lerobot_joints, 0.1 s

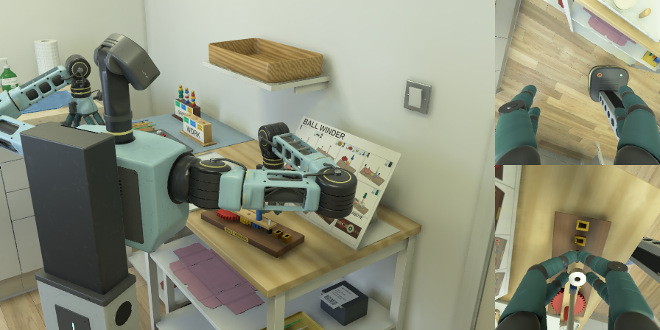R joints 80 68 -75 126 -91 96 63, 385 -241 911, 1 0 -100, -100 10 -1, 0, tips 18 -7 130, 19 6 130, -19 20 131, -19 -20 131. L joints 79 96 -48 128 -68 114 -54, 302 370 1046, 0 0 -100, 0 -100 0, 112, tips 19 66 131, 19 -66 131, -19 -66 131, -19 66 131. Torso joints 626. Base. Camera -819 -806 1620, 81 43 -40, 47 -88 0
{"right_j1.pos": 79.6, "right_j2.pos": 68.3, "right_j3.pos": -75.4, "right_j4.pos": 126.5, "right_j5.pos": -90.7, "right_j6.pos": 96.2, "right_j7.pos": 63.3, "right_grip.pos": 0, "right_thumb_x.pos": 18.4, "right_thumb_y.pos": -7.3, "right_thumb_z.pos": 130.0, "right_index_x.pos": 18.6, "right_index_y.pos": 5.9, "right_index_z.pos": 130.1, "right_middle_x.pos": -18.6, "right_middle_y.pos": 19.6, "right_middle_z.pos": 131.2, "right_ring_x.pos": -18.6, "right_ring_y.pos": -20.2, "right_ring_z.pos": 131.0, "left_j1.pos": 79.2, "left_j2.pos": 96.5, "left_j3.pos": -47.5, "left_j4.pos": 127.7, "left_j5.pos": -68.3, "left_j6.pos": 113.8, "left_j7.pos": -53.7, "left_grip.pos": 100, "left_thumb_x.pos": 18.6, "left_thumb_y.pos": 66.1, "left_thumb_z.pos": 131.0, "left_index_x.pos": 18.6, "left_index_y.pos": -66.1, "left_index_z.pos": 131.1, "left_middle_x.pos": -18.6, "left_middle_y.pos": -66.1, "left_middle_z.pos": 131.1, "left_ring_x.pos": -18.6, "left_ring_y.pos": 66.1, "left_ring_z.pos": 131.0, "t1.pos": 626.0, "forward.pos": 0.0, "left.pos": 0.0, "turn_left.pos": 0.0}

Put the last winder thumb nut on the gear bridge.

{"right_j1.pos": 77.6, "right_j2.pos": 69.6, "right_j3.pos": -76.5, "right_j4.pos": 126.6, "right_j5.pos": -92.9, "right_j6.pos": 93.9, "right_j7.pos": 62.0, "right_grip.pos": 0, "right_thumb_x.pos": 18.4, "right_thumb_y.pos": -5.9, "right_thumb_z.pos": 129.6, "right_index_x.pos": 18.6, "right_index_y.pos": 3.0, "right_index_z.pos": 128.8, "right_middle_x.pos": -18.6, "right_middle_y.pos": 14.6, "right_middle_z.pos": 130.0, "right_ring_x.pos": -18.6, "right_ring_y.pos": -15.3, "right_ring_z.pos": 129.8, "left_j1.pos": 79.2, "left_j2.pos": 96.5, "left_j3.pos": -47.5, "left_j4.pos": 127.7, "left_j5.pos": -68.3, "left_j6.pos": 113.8, "left_j7.pos": -53.7, "left_grip.pos": 100, "left_thumb_x.pos": 18.6, "left_thumb_y.pos": 66.1, "left_thumb_z.pos": 131.0, "left_index_x.pos": 18.6, "left_index_y.pos": -66.1, "left_index_z.pos": 131.1, "left_middle_x.pos": -18.6, "left_middle_y.pos": -66.1, "left_middle_z.pos": 131.1, "left_ring_x.pos": -18.6, "left_ring_y.pos": 66.1, "left_ring_z.pos": 131.0, "t1.pos": 626.0, "forward.pos": 0.0, "left.pos": 0.0, "turn_left.pos": 0.0}
